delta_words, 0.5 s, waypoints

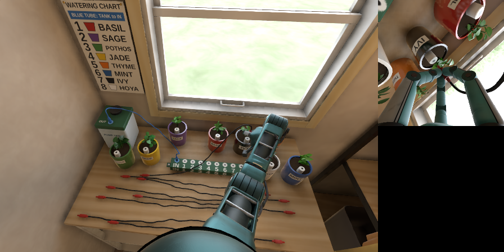R 288 664 535, -5 67 74, -17 -74 65, 4, tips 0 -7 150, 10 6 151, -10 6 151. Base. Head 6 48. Camera 838, 0 75 66, 100 0 0

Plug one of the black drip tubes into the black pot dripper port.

R left 1 down 5 near 1 tipaway 0 open 7t500500500i475485482m526486481
